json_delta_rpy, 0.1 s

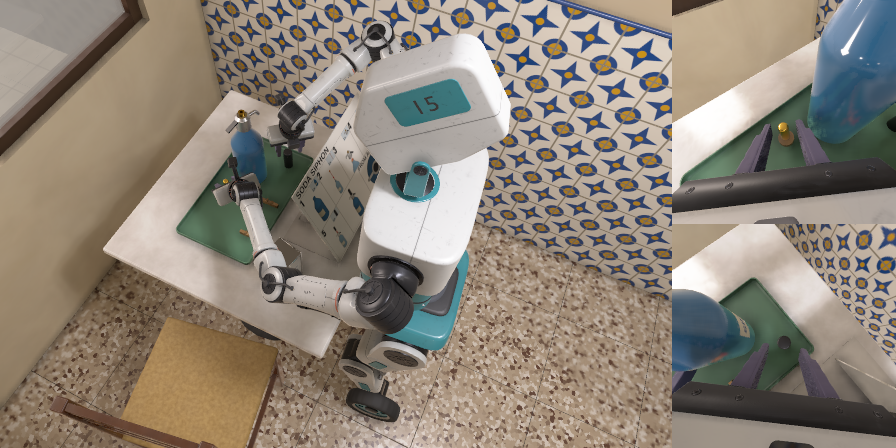R 485 -285 113, 18 -25 -95, -80 -60 0, 56. L 637 -132 52, 56 -44 -71, -62 -79 0, 44. Base. Camera 46 629 1403, 14 -48 -87, -94 -34 4

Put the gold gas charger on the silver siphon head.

{"left": {"grip": 0.03}}
